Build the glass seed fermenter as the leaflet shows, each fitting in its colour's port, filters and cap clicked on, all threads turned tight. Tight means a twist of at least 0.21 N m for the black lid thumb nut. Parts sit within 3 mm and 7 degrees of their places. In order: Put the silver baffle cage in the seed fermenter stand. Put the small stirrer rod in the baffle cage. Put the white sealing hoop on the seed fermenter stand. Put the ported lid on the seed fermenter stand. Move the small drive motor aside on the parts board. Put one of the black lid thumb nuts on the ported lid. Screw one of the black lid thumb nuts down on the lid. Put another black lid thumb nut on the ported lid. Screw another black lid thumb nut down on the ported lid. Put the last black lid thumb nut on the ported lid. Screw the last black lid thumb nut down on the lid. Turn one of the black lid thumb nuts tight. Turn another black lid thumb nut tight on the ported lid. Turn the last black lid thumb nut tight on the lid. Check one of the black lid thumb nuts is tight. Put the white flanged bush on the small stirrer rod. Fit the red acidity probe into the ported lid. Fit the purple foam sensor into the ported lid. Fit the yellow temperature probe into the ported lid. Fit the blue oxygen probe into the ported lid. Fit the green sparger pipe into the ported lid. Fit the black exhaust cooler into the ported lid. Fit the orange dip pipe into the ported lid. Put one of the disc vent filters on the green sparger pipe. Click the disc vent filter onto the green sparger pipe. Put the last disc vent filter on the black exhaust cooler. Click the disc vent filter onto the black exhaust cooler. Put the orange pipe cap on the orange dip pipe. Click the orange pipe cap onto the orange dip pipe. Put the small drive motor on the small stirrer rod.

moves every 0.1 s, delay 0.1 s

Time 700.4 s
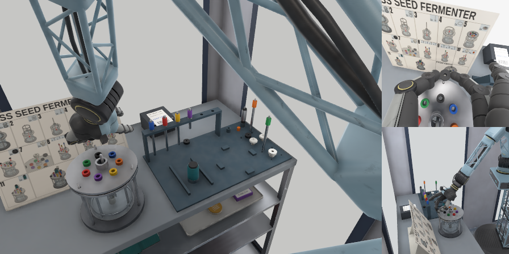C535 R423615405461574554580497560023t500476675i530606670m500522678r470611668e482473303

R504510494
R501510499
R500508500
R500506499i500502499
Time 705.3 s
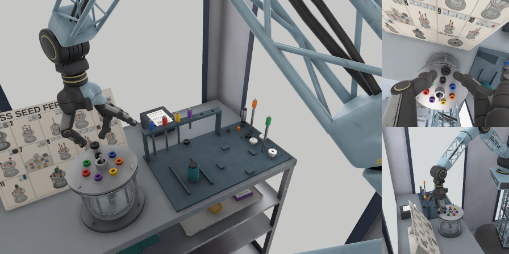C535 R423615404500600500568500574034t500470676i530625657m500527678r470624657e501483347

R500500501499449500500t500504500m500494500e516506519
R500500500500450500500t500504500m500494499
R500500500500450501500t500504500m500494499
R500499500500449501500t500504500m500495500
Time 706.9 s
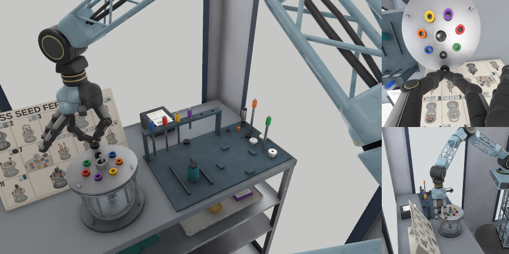C535 R423615404500600500409500458000t500486676i530625657m500507678r470624657e521496371

R501500500500452500500t500501500i500499501m500497499r500499501
R500499500500453501500i500497502m500497499r500498502e511515514
R500500499500454500500t500501499i500497503r500497503e513520517
R501501500500454500500i500497502
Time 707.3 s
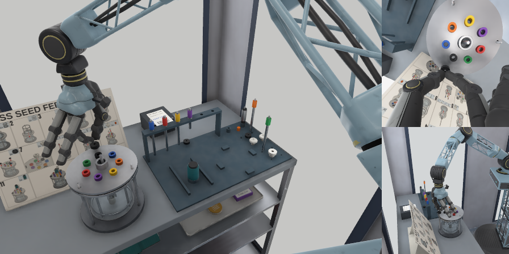C535 R423615404500600500456500410000t500487676i530624658m500508679r470624658e526501377

R501502500500454500500r500498502
R500503499500454500500i500498501r500499500e508518511
R500505500500456500500
R501507501500482500500r500500499
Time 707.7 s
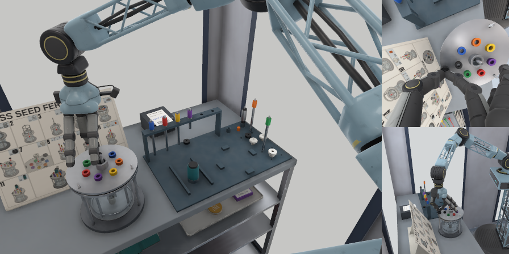C535 R423616404500600500527500404000t500487676i530620660m500508679r470620661e531511384

R500506500500517500500
R499505498500540500500
R499505499500547500500e492489492
R499504500500548500500
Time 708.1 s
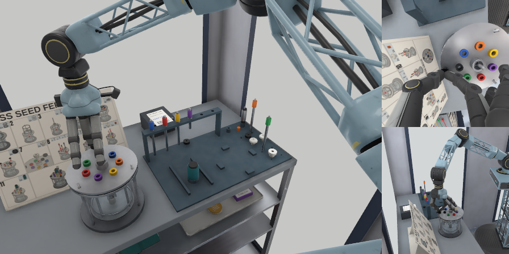C535 R423617404500600500505500400000t500487676i530620660m500506678r470616664e529508381

R499504500500548500500
R499504501500548500500
R500504501500548500500e490489490
R500504501500549500500e490489490
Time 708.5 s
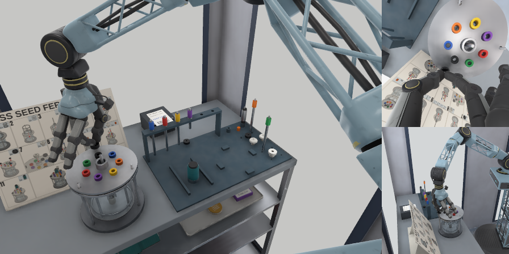C535 R423617404500600500443500418000t500487676i530620660m500506677r470616664e525502377

R500504501499549500500e489489489
R500504501500550500500e488488488
R500504501500550499500m500498500
R500504501500550499500
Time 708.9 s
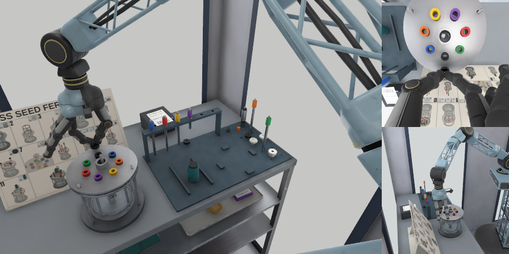C535 R423617404500600500407500464000t500486676i530620660m500506677r470616664e522498373

R500505501500550500500
R501504501500550500500
R502504501500550500500e488491488
R501505501500550499500e488493488
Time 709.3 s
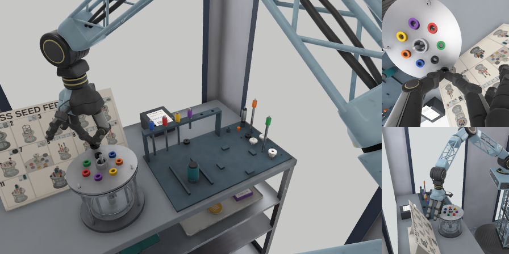C535 R423617404500600500405500532000t500486676i530620660m500506677r470616664e517493367

R502505501500551499500
R502505501500552499500
R502505500500552499500
R502505500500552500500
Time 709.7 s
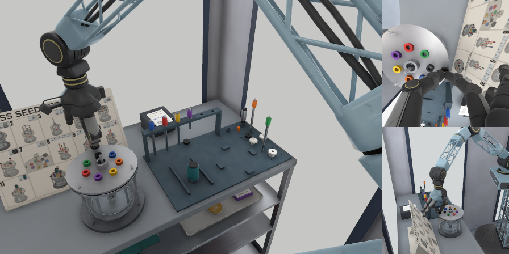C535 R423617404500600500448500586000t500486676i530620660m500506677r470616664e512489361

R502505500500552500500
R502505500500552499500e486495486
R502505499499552499500
R502505499499552499500
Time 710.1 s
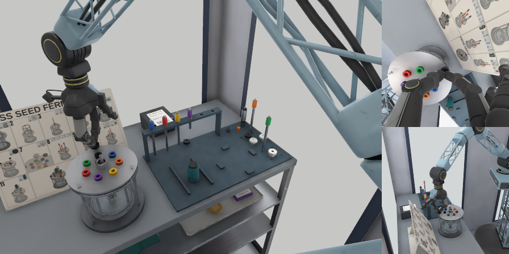C535 R423617404499600500517500598000t500486676i530620660m500506677r470616664e506486355

R502505499500552499500
R502505499500552499500
R501505499500552499500
R501504499500552499500m500500501e485499485
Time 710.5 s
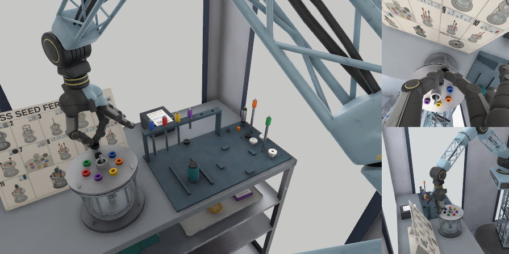C535 R423617404499600500583500555000t500486676i530620660m500505677r470616664e499483346

R501503498500552499500m500499501
R501502498500550500500
R501502499500535500500
R500502499500517500500m500499500
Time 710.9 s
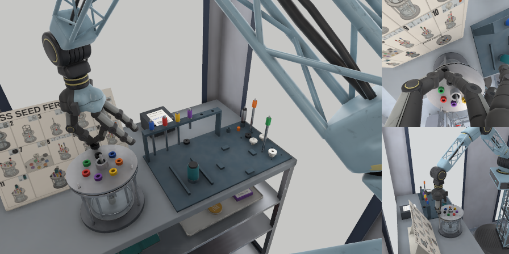C535 R423617404500600500600500497000t500486676i530620660m500505677r470616664e495483341

hold
hold
R501498500500480500500m500499500
R500495500499460500500
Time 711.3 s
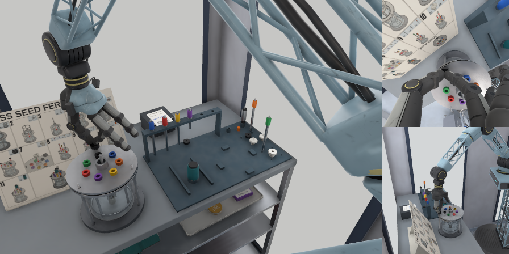C535 R423617404500600500598500482000t500486676i530620660m500506677r470616664e494483340

R501493501500450500500
R501495500500450500500
R499498500500450500500e517503518
R499500500499450500500
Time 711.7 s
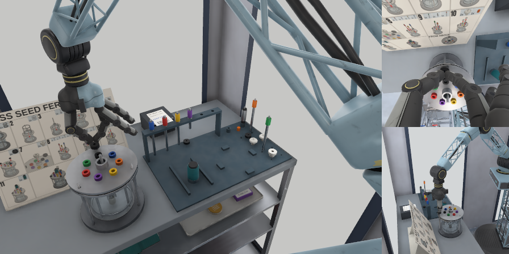C535 R424615404500600500590500543000t500486676i530620660m500507678r470616664e499482344

R500500502499450501500
R500500500500449501500
R500500499500449501500
R500500500500450500500
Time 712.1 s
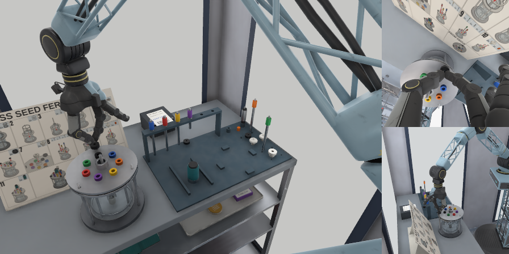C535 R423615404500600500540500592000t500486676i530620660m500507678r470616664e505484352

R500500501500450500500
R500500500500450500500e516509518
R500500499499450500500
R501500500499450500500
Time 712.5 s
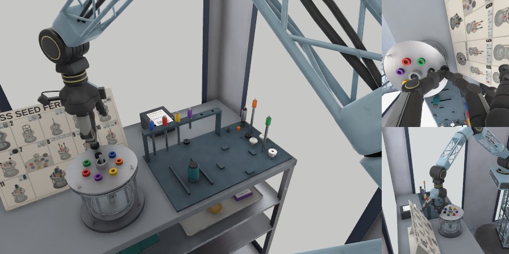C535 R423615404500600501470499595000t500486676i530620660m500507678r470616664e510487358

R500499500500450501500
R500500499500450501500
R500500499500451500500
R500500500500451500500e512513516
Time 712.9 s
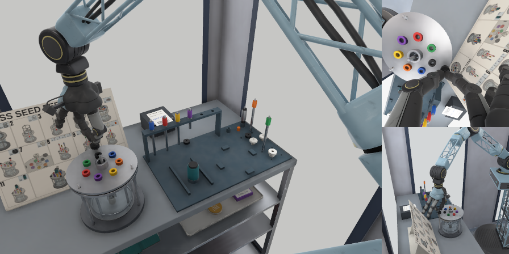C535 R423615404500600500415500552000t500486676i530620660m500507678r470616664e516490364

R500500500500452500500
R501500500500452500500
R501500499500452500500
R500500499500451500500e512514515
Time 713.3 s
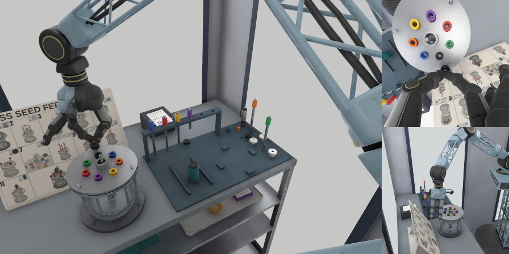C535 R423615404500600500401500486000t500486676i530620660m500507678r470616664e521495370

R500500500500452500500
R501500500499453500500
R500500499499453500500
R500500500500453500500
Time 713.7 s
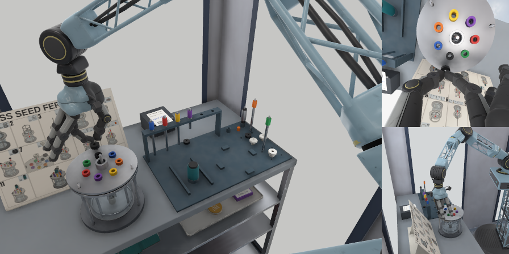C535 R423615404500600500438500421000t500486676i530620660m500507678r470616664e526502377

R500500501500453501500e510515512
R500500500500453501500
R501502500500454501500
R501505499500454500500e507517511
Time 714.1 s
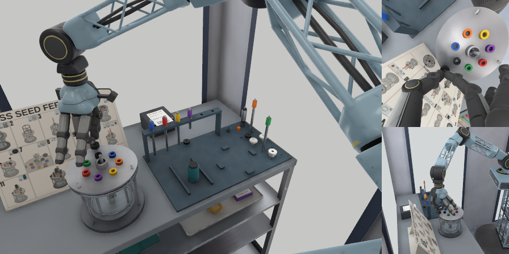C535 R423615404500600500500500400000t500486676i530620660m500507678r470616664e530507382

R500506499500462500500e506517510
R500507500500493500500e501507503
R500505500500525500500e495495496
R500505499501543500500e492488492
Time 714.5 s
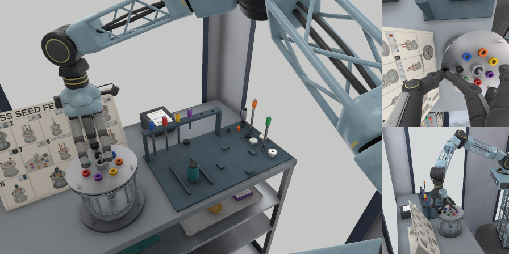C535 R423617404500600500536500407000t500486676i530620660m500506678r470616664e531512384

R499505500500547500500m500499500e491487491
R499504500500548500500e491487490
R499504501500548499500t500502499e490488490
R499504500500548499500
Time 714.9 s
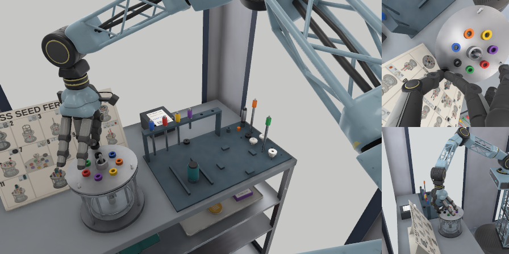C535 R423617404500600500476500403000t500486676i530620660m500506677r470616664e528506380

R500504501500548500500
R500504501500549500500m500498500
R500504501500550500500
R500504501500550500500m500500501e489490489
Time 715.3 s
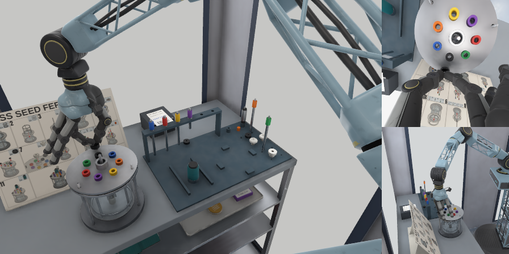C535 R423617404500600500421500439000t500486676i530620660m500505677r470616664e524500375

R500504501500550500500t500503499
R501504501500550500500
R501504501500550500500
R501504501500550499500
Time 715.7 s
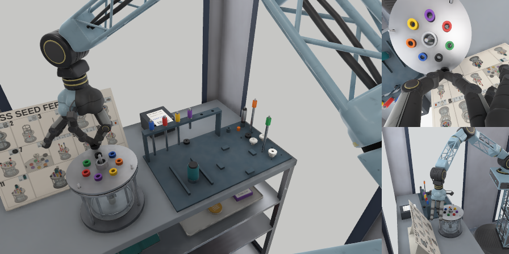C535 R423617404500600500401500512000t500486676i530620660m500505677r470616664e518494368

R501505502500550499500e487493488
R501505502500551500500
R502505502500551500500
R502505501500552499500
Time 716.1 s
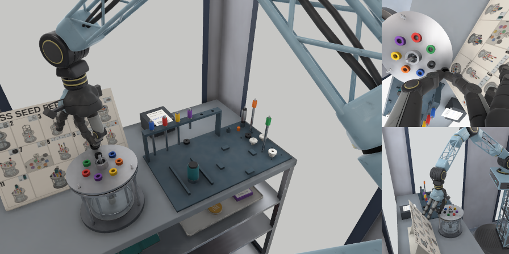C535 R423617404500600500425500566000t500486676i530620660m500505677r470616664e514491364

R502505501500552499500m500499500
R502505501500552499500
R503505501500552499500m500499501e487495486
R503505500500552499500
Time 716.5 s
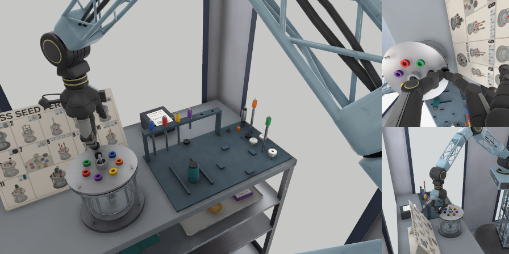C535 R423617404500600500496500600000t500486676i530620660m500505677r470616664e507487356

R503505500500552499500
R503505499500552499500
R503505499500552499500
R502505499500552499500
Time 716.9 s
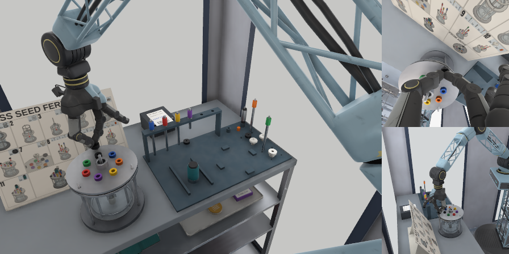C535 R423617405499600500563500578000t500486676i530620660m500505677r470616664e502484349

R502505498500552499500e485498486
R502504498500552499500e486499486
R502503498500552499500
R501502498499547500500
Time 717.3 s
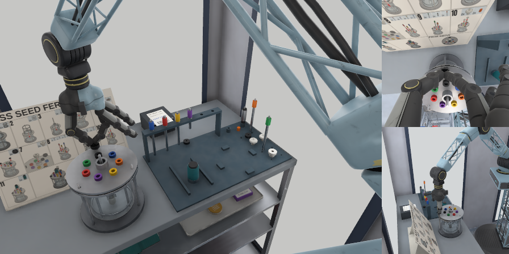C535 R423617405500600500597500526000t500485676i530620660m500504677r470616664e498483345

R500502499500530500500m500501500
hold
hold
hold
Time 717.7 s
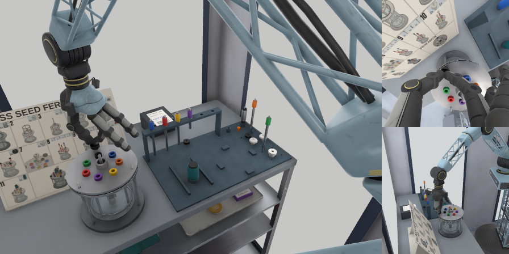C535 R423617404500600501598501483000t500485676i530620660m500505677r470616664e494483340

R501498500499481500500
R501494500499461500500
R501493501500450500500m500499500
R500495501500450500500
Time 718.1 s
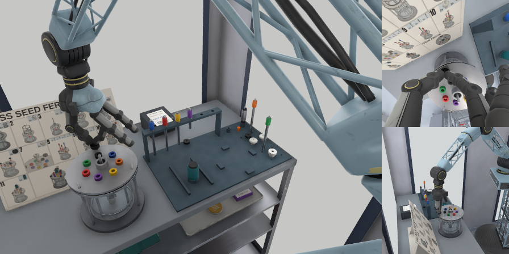C535 R423616404500600500598500517000t500486676i530620660m500507677r470616664e498483343

R499498500500450500500e516502518
R500500500500449501500
R501500501500449501500
R500500500499450501500
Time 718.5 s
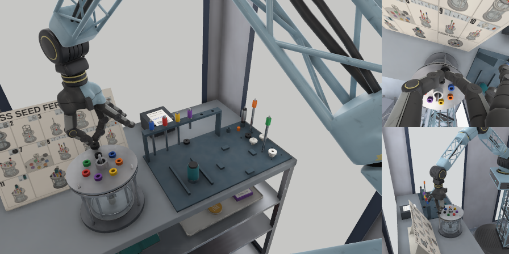C535 R423615404500600500569500572000t500486676i530620660m500507678r470616664e502483349

R499500499499450500500
R500500500500450500500
R500499500500450501500
R500500500500450501500e516509518
